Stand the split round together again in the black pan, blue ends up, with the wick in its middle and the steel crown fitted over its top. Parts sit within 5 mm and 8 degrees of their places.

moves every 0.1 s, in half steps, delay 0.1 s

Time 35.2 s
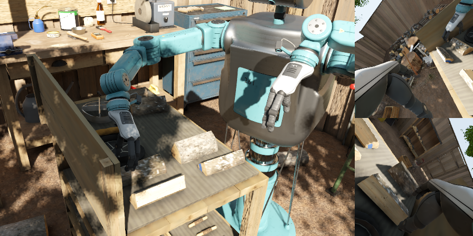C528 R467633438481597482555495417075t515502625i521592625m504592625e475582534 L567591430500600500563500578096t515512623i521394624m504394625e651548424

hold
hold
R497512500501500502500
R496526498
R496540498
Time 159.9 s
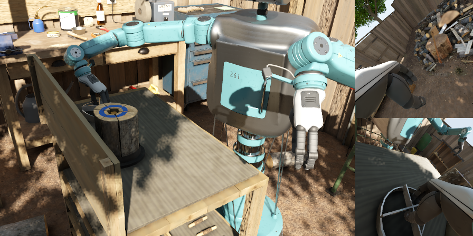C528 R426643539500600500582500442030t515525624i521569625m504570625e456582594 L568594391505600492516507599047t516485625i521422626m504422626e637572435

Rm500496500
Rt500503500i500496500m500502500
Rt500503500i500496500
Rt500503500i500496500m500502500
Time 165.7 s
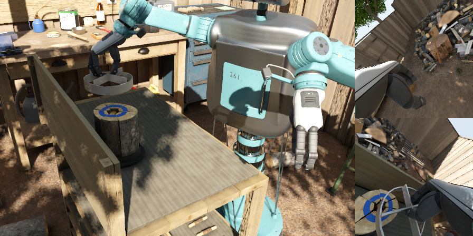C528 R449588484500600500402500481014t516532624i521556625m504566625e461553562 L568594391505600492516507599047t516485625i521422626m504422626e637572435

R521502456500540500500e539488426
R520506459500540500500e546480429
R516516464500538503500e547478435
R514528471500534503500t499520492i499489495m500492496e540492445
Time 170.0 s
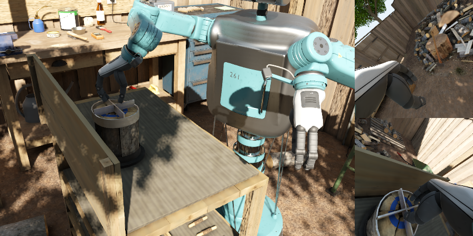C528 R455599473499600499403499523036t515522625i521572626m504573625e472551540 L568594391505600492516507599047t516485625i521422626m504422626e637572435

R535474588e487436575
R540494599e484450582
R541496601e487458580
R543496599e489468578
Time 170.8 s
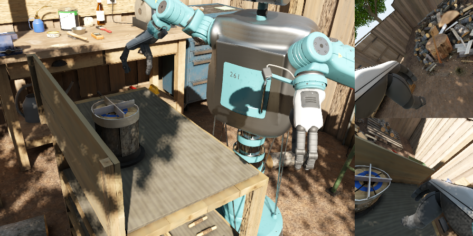C528 R470591509498600498403499523057t515511625i521583626m504583625e469531571 L568594391505600493516507599047t516485625i521422626m504422626e637572435

R524498559
R513498532
hold
hold
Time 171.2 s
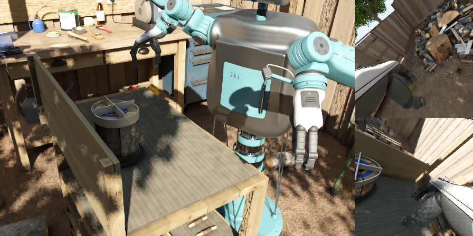C528 R476590522499600498403499523057t515511625i521583626m504583625e468531580 L568594391505600492516507599047t516485625i521422626m504422626e637572435

hold
hold
hold
hold
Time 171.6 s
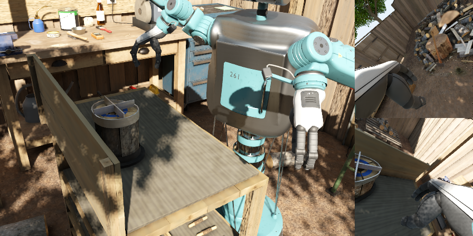C528 R476590522499600499403499523057t515511625i521583626m504583625e468531580 L568594391505600492516507599047t516485625i521422626m504422626e637572435

hold
hold
hold
hold
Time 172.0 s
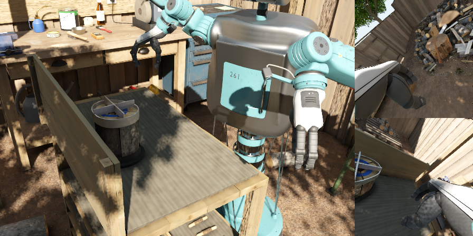C528 R476590522499600499403499523057t515511625i521583626m504583625e468531580 L568594391505600492516507599047t516485625i521422626m504422626e637572435

hold
hold
hold
hold
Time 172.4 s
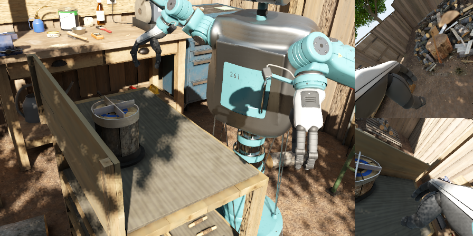C528 R476590522499600499403499523057t515511625i521583626m504583625e468531580 L568594391505600492516507599047t516485625i521422626m504422626e637572435

done
